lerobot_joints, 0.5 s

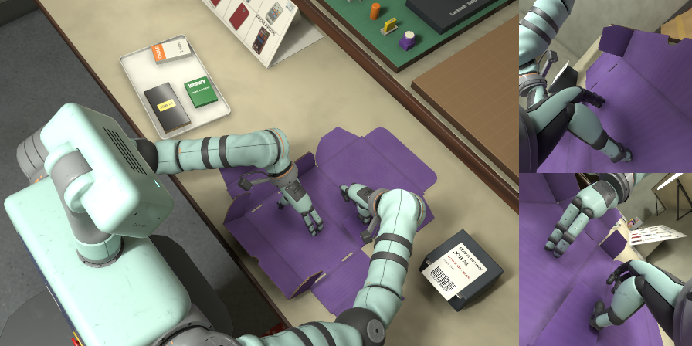R joints 59 23 -48 57 111 -72 -42, 548 -30 18, 1 11 -99, 7 99 11, 22, tips 13 15 90, 14 63 91, 5 37 62. L joints 32 19 -30 96 80 -90 -8, 435 26 13, 1 -3 -100, -21 98 -3, 81, tips 13 10 102, 17 -89 104, 3 -90 105. Torso joints 295. Base. Camera -35 -471 1312, 31 42 -85, 81 -59 0
{"right_j1.pos": 58.6, "right_j2.pos": 23.4, "right_j3.pos": -47.6, "right_j4.pos": 56.6, "right_j5.pos": 111.3, "right_j6.pos": -71.7, "right_j7.pos": -41.9, "right_grip.pos": 27, "right_thumb_x.pos": 12.7, "right_thumb_y.pos": 15.3, "right_thumb_z.pos": 89.8, "right_index_x.pos": 13.7, "right_index_y.pos": 63.0, "right_index_z.pos": 91.1, "right_middle_x.pos": 5.2, "right_middle_y.pos": 36.7, "right_middle_z.pos": 62.3, "left_j1.pos": 32.3, "left_j2.pos": 18.9, "left_j3.pos": -30.2, "left_j4.pos": 96.2, "left_j5.pos": 80.4, "left_j6.pos": -90.3, "left_j7.pos": -8.0, "left_grip.pos": 100, "left_thumb_x.pos": 12.8, "left_thumb_y.pos": 10.2, "left_thumb_z.pos": 102.4, "left_index_x.pos": 17.5, "left_index_y.pos": -89.0, "left_index_z.pos": 104.3, "left_middle_x.pos": 3.3, "left_middle_y.pos": -89.8, "left_middle_z.pos": 105.5, "t1.pos": 295.0, "forward.pos": 0.0, "left.pos": 0.0, "turn_left.pos": 0.0}

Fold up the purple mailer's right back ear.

{"right_j1.pos": 58.3, "right_j2.pos": 25.3, "right_j3.pos": -47.1, "right_j4.pos": 58.3, "right_j5.pos": 113.3, "right_j6.pos": -71.9, "right_j7.pos": -41.8, "right_grip.pos": 26, "right_thumb_x.pos": 13.7, "right_thumb_y.pos": 15.8, "right_thumb_z.pos": 90.3, "right_index_x.pos": 13.7, "right_index_y.pos": 63.2, "right_index_z.pos": 91.2, "right_middle_x.pos": 5.2, "right_middle_y.pos": 36.7, "right_middle_z.pos": 62.4, "left_j1.pos": 31.5, "left_j2.pos": 18.5, "left_j3.pos": -30.0, "left_j4.pos": 94.9, "left_j5.pos": 79.8, "left_j6.pos": -89.0, "left_j7.pos": -9.8, "left_grip.pos": 100, "left_thumb_x.pos": 13.6, "left_thumb_y.pos": 5.6, "left_thumb_z.pos": 103.6, "left_index_x.pos": 17.3, "left_index_y.pos": -89.4, "left_index_z.pos": 104.4, "left_middle_x.pos": 2.3, "left_middle_y.pos": -89.9, "left_middle_z.pos": 105.5, "t1.pos": 294.3, "forward.pos": 0.0, "left.pos": 0.0, "turn_left.pos": 0.0}
